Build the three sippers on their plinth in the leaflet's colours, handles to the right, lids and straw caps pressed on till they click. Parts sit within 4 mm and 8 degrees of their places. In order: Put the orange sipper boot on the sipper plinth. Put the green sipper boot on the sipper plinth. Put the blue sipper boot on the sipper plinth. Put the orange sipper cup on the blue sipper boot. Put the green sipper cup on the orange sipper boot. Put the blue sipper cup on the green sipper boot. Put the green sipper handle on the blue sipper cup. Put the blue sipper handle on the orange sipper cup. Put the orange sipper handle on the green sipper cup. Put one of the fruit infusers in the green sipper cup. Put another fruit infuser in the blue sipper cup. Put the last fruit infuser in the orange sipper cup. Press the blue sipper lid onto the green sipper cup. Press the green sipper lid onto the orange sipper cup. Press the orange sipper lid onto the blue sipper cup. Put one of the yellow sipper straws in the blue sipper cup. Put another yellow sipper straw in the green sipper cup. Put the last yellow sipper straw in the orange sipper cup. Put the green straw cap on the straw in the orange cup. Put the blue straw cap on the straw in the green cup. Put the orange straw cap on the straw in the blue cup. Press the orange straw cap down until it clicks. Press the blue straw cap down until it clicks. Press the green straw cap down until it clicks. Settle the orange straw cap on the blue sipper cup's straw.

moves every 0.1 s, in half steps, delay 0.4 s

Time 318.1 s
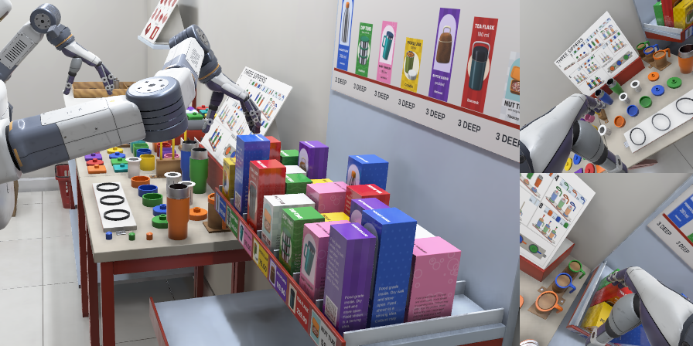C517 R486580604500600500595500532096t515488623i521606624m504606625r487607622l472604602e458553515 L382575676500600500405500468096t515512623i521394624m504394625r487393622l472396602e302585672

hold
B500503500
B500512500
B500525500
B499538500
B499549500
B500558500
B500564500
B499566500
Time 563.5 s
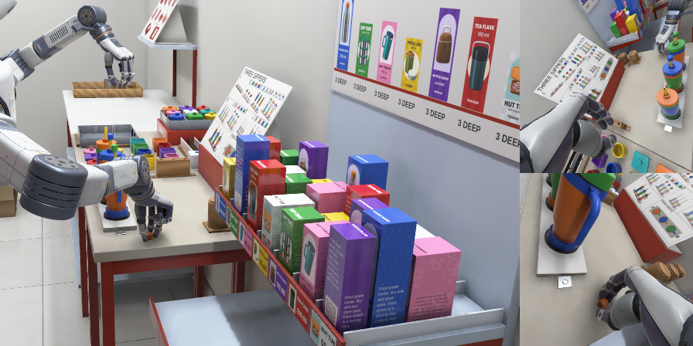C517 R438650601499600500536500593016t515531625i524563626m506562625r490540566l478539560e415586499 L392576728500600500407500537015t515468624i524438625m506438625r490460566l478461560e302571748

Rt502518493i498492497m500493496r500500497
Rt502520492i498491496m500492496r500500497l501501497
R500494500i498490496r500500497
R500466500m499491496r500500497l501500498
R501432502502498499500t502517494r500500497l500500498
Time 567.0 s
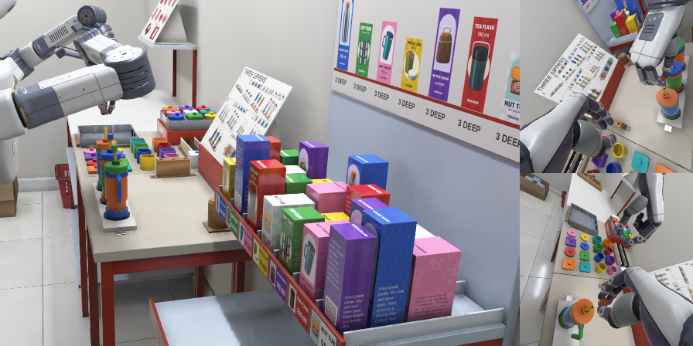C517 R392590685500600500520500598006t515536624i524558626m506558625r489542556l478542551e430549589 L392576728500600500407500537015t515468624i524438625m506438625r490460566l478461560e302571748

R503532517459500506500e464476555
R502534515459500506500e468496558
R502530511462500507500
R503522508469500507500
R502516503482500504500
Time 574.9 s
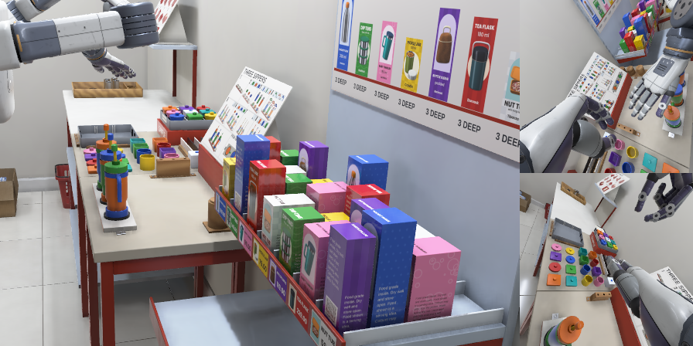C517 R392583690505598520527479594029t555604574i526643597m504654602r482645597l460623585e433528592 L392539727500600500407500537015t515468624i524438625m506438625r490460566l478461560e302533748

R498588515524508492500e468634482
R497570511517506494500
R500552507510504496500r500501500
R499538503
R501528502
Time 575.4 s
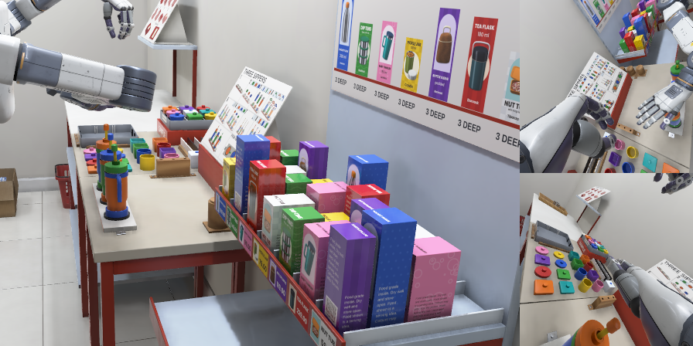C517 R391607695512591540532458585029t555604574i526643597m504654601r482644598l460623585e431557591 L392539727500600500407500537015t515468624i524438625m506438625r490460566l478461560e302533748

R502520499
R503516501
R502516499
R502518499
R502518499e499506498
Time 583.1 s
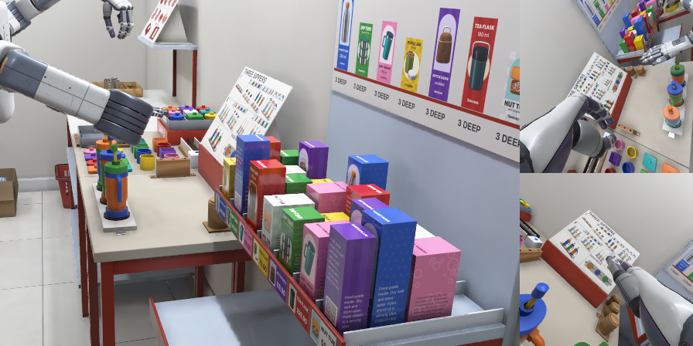C517 R423597641541587525572452549029t555604574i526643597m504653602r482645597l460623585e436564549 L392539727500600500407500537015t515468624i524438625m506438625r490460566l478461560e302533748

hold
hold
hold
R501502502
hold
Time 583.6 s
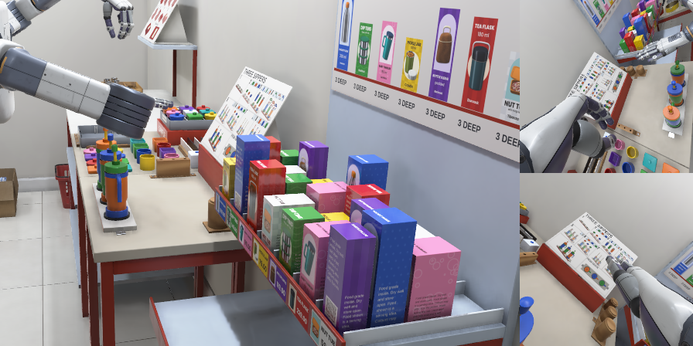C517 R425593641541587526572451549029t555604574i526643597m504653602r482645597l460623585e436562549 L392539727500600500407500537015t515468624i524438625m506438625r490460566l478461560e302533748

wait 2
L499504484500502500500t500504500i500496500m500496500
L500512467500506500500
L501540448500512500500
L501570438500514500500
L498590433500516500500
L498592433500516500500
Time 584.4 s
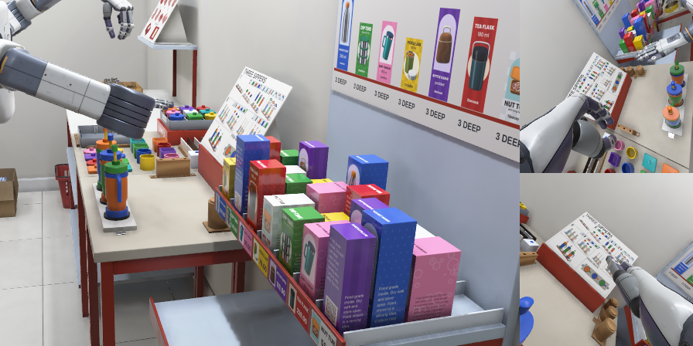C517 R425594642541587526572451549029t555604574i526643597m504653602r482645597l460623585e436562549 L392539725500600500408500538021t515471624i524435625m506435625r490460566l478461560e302533748

L499592434500516500500
L501592433500514500500
L501592433499514498500
L500590432499516498500
L500590432500516500500
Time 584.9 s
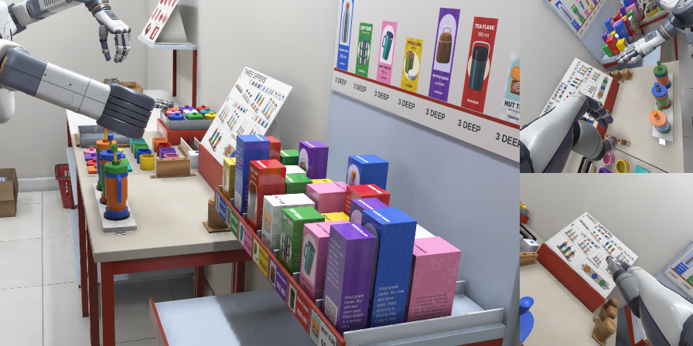C517 R425594641541587526572451549029t555604574i526643597m504653602r482645597l460623585e436562549 L392557711500600500413499549023t515472624i524434625m506434625r490460566l478461560e299535747

L501590433500516500500
L501582441500514500500
L499572449499512498500
L498558463499508498500e525510503
R499500498 L499546475499506498500e518502503
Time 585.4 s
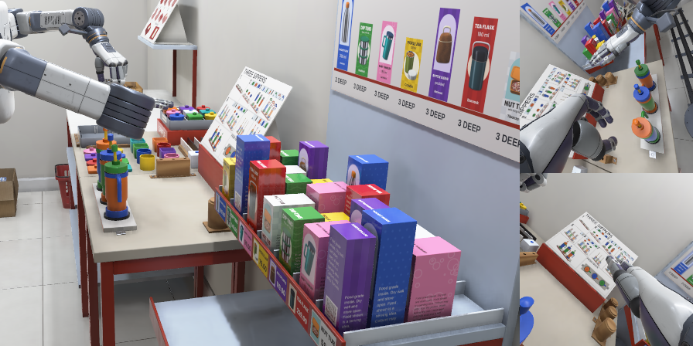C517 R425594641541587526572451549029t555604574i526643597m504653602r482645597l460623585e436562549 L392579694499600501420499560023t515472624i524434625m506434625r490460566l478461560e301537748

L500526488e512500500
hold
hold
hold
hold
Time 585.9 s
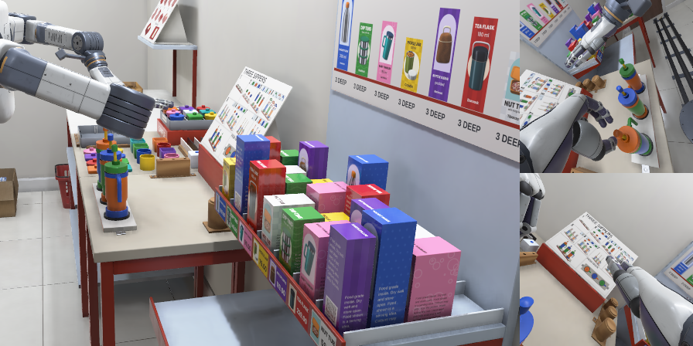C517 R425594641541587526572451549029t555604574i526643597m504653602r482645597l460623585e436562549 L392594685500600500425500566023t515472624i524434625m506434625r490460566l478461560e308540749

L498508504
L494516506
L494524506
L497524502
L500524500
L500522500
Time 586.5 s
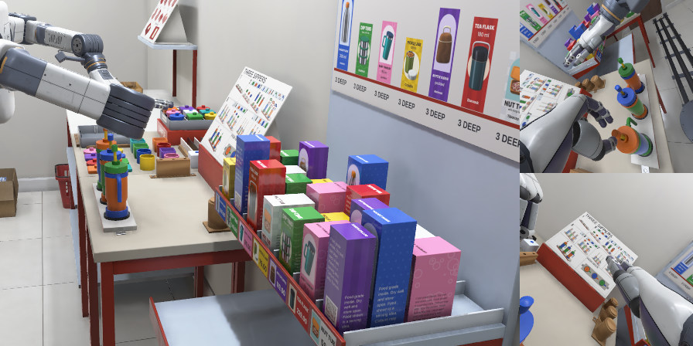C517 R425594641541587526572451549029t555604574i526643597m504653602r482645597l460623585e436562549 L392595685500600500425500566023t515472624i524434625m506434625r490460566l478461560e308540749

L500514500
hold
hold
Lt500496500i500505500m500505500
hold
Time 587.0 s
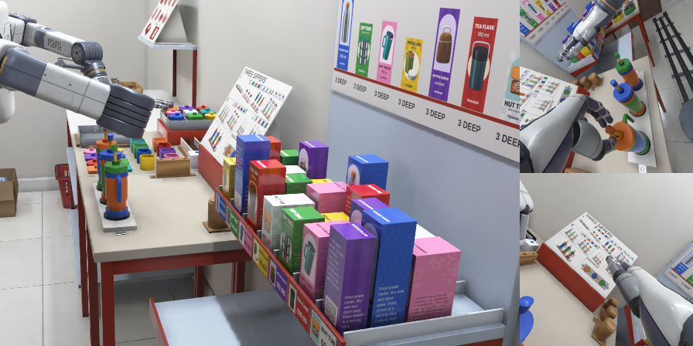C517 R425594641541587526572451549029t555604574i526643597m504653602r482645597l460623585e436562549 L391601685500600500425500566023t515472624i524434625m506434625r490460566l478461560e308541749

Lt500496500i500506500m500505500
Lt500497500i500506500m500505500
Lt500497500i500506500m500505500
Lt500497501i500506500m500506500
Lt500499499i500502499m500501499
Lt500494498i499502498m500502498r500500499l501500499
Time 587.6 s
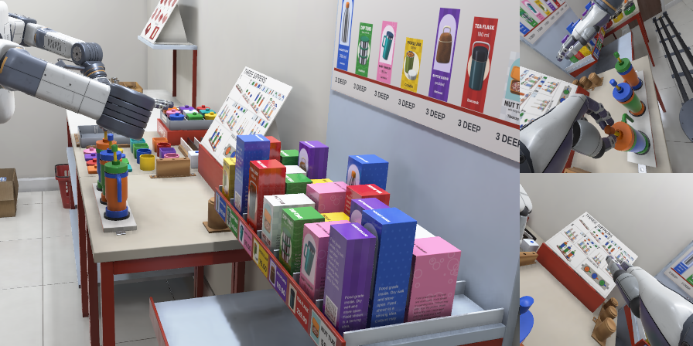C517 R425594641541587526572451549029t555604574i526643597m504653602r482645597l460623585e436562549 L391601685500600500425500566014t515468624i524440626m506439625r490460566l478461560e308541749

Lt501490497i499503498m500503498r500500497l501500497
hold
L501500502r500500497l501500497
L502500503t500493498i499505499m499505498r500500497l501500498
L503500505l500500498
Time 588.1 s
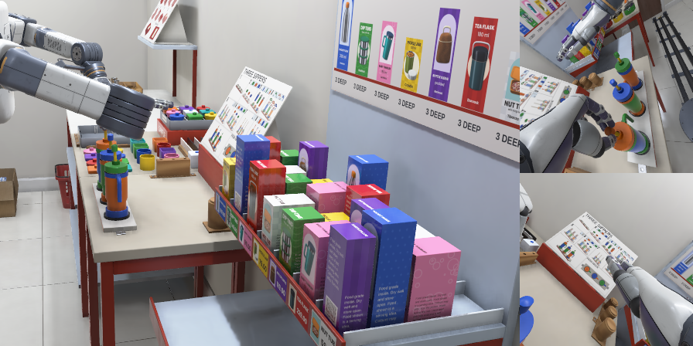C517 R425594641541587526572451549029t555604574i526643597m504653602r482645597l460623585e436562549 L391601685500600500425500566010t515467624i524444625m506442625r490460565l479461559e308541749

Lr500500497l500500498
Lt500494498i499503498m500503498l500500498
Lt500495499i499502499m500502499r500499498l500499498
hold
Ll500499499
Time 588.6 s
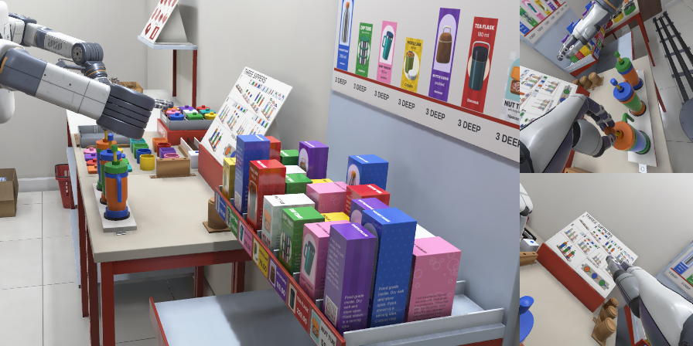C517 R425594641541587526572451549029t555604574i526643597m504653602r482645597l460623585e436562549 L392601686500600500425500566008t515467624i524444626m506442625r490460561l479461555e308541749

Li500503499r500498499
hold
Lt500497499i500502499m500501499r499500500
Lt500500499i499500500m500501500r500501501
Lt500502500i499497500m500498500
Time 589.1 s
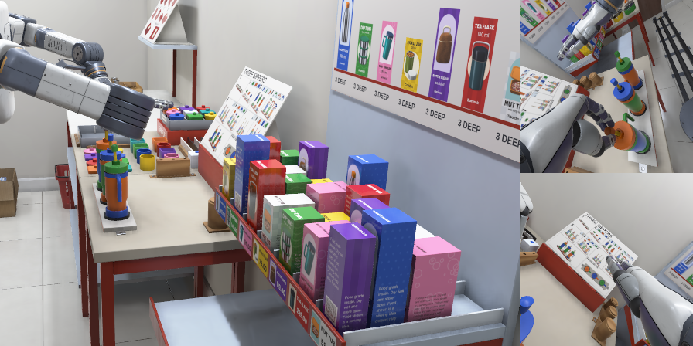C517 R425594641541587526572451549029t555604574i526643597m504653602r482645597l460623585e436562549 L392601686500600500425500566009t515467624i523443625m506442625r490459559l478459553e308541749

Lt500504500i500495500m500496500
Lt500510500i500487500m500488500r500500502l500500502
Lt500512500i500484500m500485500r500500503l501502503
Li500488500m500489500r500500504l501503503
Lt500504500i500495500l501502503
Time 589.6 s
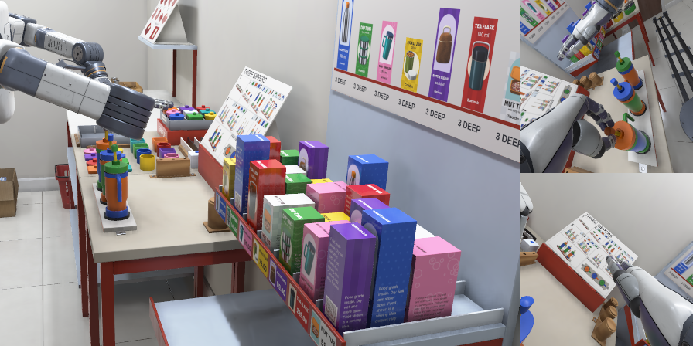C517 R425594641541587526572451549029t555604574i526643597m504653602r482645597l460623585e436562549 L392601686500600500425500566012t515469624i523442625m506441625r490459559l478459552e308541749

Lr500500502l500500502
Lr500500502l500500502
L500482500r500500502
L500450500l500500501
L503416505r500501501l500499501
R500500500 L508394509r500501501
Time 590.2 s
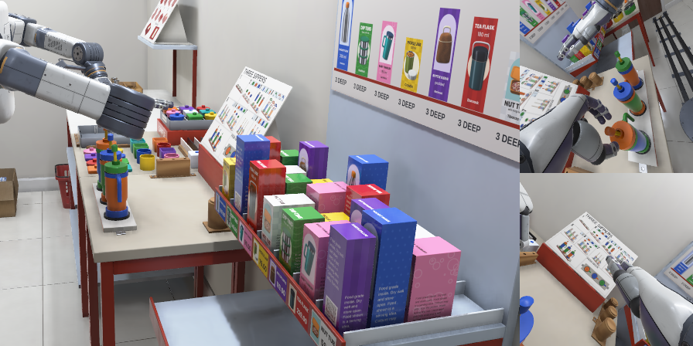C517 R425594641541587526572451549029t555604574i526643597m504653602r482645597l460623585e436562549 L392601686500600500425500566040t515481624i523426625m506426625r490459563l479462557e308541749

L516382514501500502500l500499501
L518380514
L519380516
L518380517
L518380517
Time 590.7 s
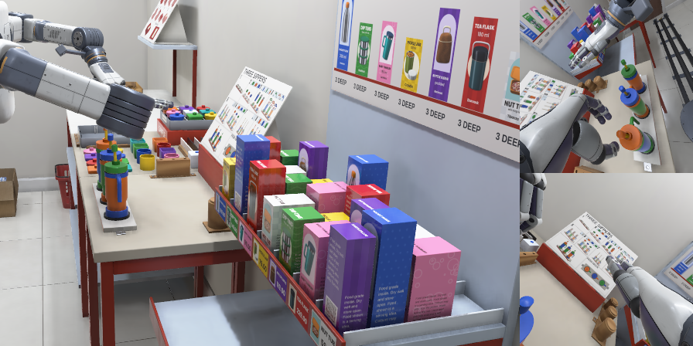C517 R425594641541587526572451549029t555604574i526643597m504653602r482645597l460623585e436562549 L392588687501600500425500566040t515481624i523426625m506426625r490460566l479461559e307539749

L518380517e548472501
L518386517e545466500
L518394517
L515426512
L511468510
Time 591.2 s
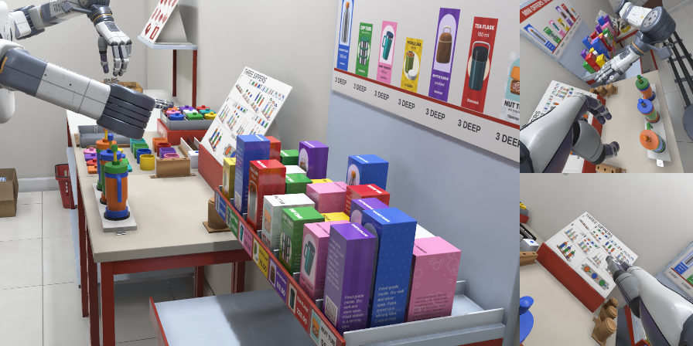C517 R425594641541587526572451549029t555604574i526643597m504653602r482645597l460623585e436562549 L397555691500600500425500566040t515481624i523426625m506426625r490460566l478461559e316533750

L506500506
hold
hold
hold
hold
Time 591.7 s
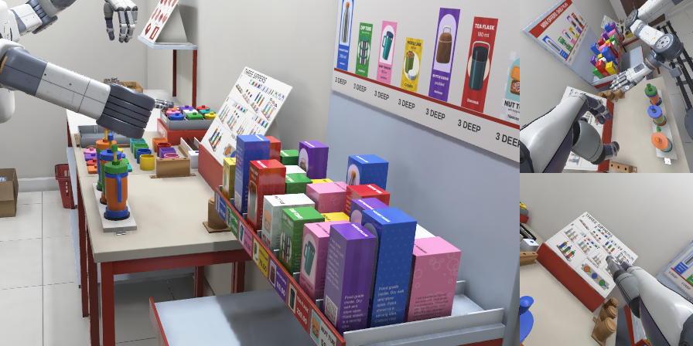C517 R425594641541587526572451549029t555604574i526643597m504653602r482645597l460623585e436562549 L400537694500600500425500566040t515481624i523426625m506426625r490460566l478461559e323529750

hold
hold
hold
hold
hold
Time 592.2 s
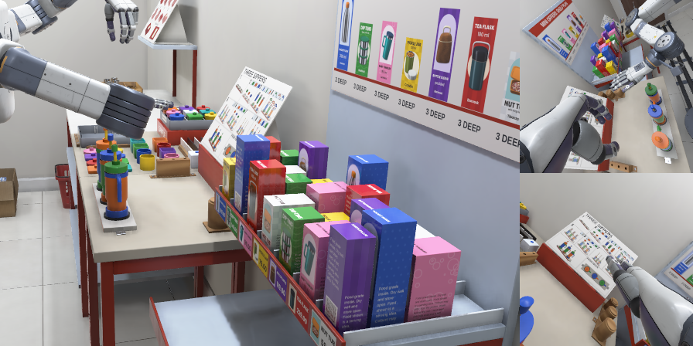C517 R425594641541587526572451549029t555604574i526643597m504653602r482645597l460623585e436562549 L400538695500600500425500566040t515481624i523426625m506426625r490460566l478461559e323529750

hold
hold
hold
hold
hold
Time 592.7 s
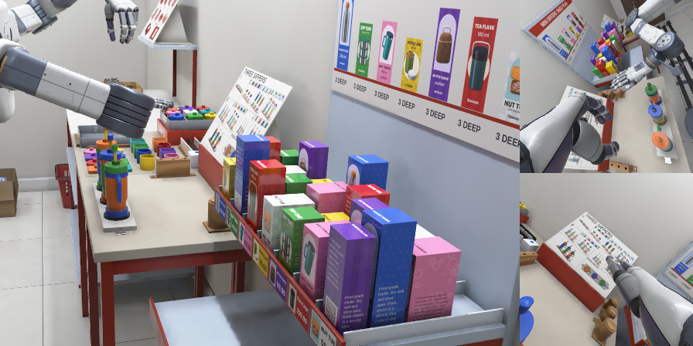C517 R425594641541587526572451549029t555604574i526643597m504653602r482645597l460623585e436562549 L400538695500600500425500566040t515481624i523426625m506426625r490460566l478461559e323529750

done
